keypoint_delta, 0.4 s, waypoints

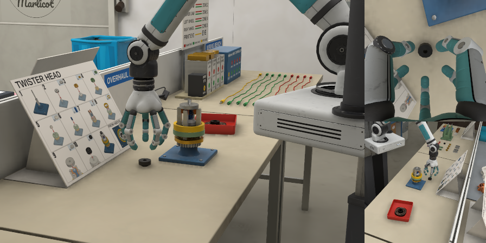R -103 419 1463, 1 100 0, 1 0 -100, 68, tips 0 -42 146, 40 -13 147, 24 34 147, -25 34 147, -40 -13 147. Camera 490, 0 24 97, 100 -1 0

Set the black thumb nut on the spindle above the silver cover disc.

R501531499498500504497500495t500500500i500500500m500500500r500500500l500500500
